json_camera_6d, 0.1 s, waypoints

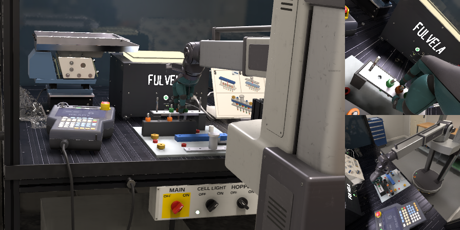R 21 -23 1921, -6 97 23, -28 -24 93, 11, tips 15 26 122, 15 69 123, 6 35 86, -8 31 78, -18 32 70. Base. Camera 509, 6 -97 -23
{"arm": {"position": [0.021, -0.023, 1.921], "rotation": [-0.959, 0.006, -0.282, -0.275, -0.235, 0.932], "gripper": 0.011, "thumb": [0.015, 0.026, 0.122], "index": [0.015, 0.069, 0.123], "middle": [0.006, 0.035, 0.086], "ring": [-0.008, 0.031, 0.078], "little": [-0.018, 0.032, 0.070]}, "base": [0.000, 0.000, 0.000]}

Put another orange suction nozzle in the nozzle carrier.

{"arm": {"position": [0.022, -0.038, 1.916], "rotation": [-0.959, 0.015, -0.285, -0.280, -0.242, 0.929], "gripper": 0.011, "thumb": [0.015, 0.025, 0.122], "index": [0.015, 0.070, 0.123], "middle": [0.006, 0.036, 0.087], "ring": [-0.009, 0.031, 0.078], "little": [-0.018, 0.032, 0.071]}, "base": [0.000, 0.001, -0.001]}
